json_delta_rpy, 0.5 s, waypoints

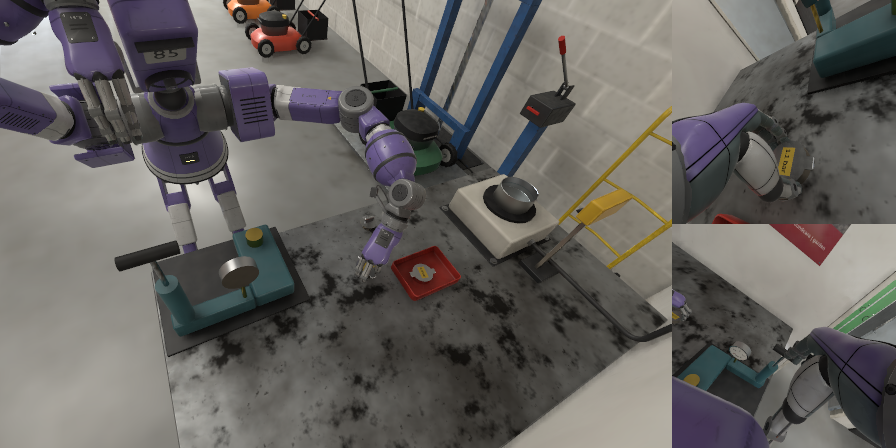R 372 -72 445, -6 0 -100, 100 0 -6, 96, tips 15 -12 123, 21 106 124, 4 106 125, -13 107 122. L 594 341 48, 0 0 -100, -55 84 0, 48, tips 15 -15 124, 25 -79 126, 6 -77 125, -10 -42 57. Camera 931 -7 753, -54 36 -76, 44 89 10

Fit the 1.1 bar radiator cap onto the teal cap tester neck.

{"right": {"position": {"x": -0.4, "y": -0.1, "z": 0.1}}, "left": {"position": {"x": -50.6, "y": -70.3, "z": 83.4}, "rotation": {"roll": -0.1, "pitch": 0.1, "yaw": 0.0}, "grip": 0.34, "thumb": {"thumb_x": 5.2, "thumb_y": -45.1, "thumb_z": -16.5}, "index": {"index_x": -2.9, "index_y": 27.1, "index_z": -6.2}, "middle": {"middle_x": -0.5, "middle_y": 21.9, "middle_z": -7.1}, "ring": {"ring_x": 0.0, "ring_y": -0.6, "ring_z": -1.2}}}
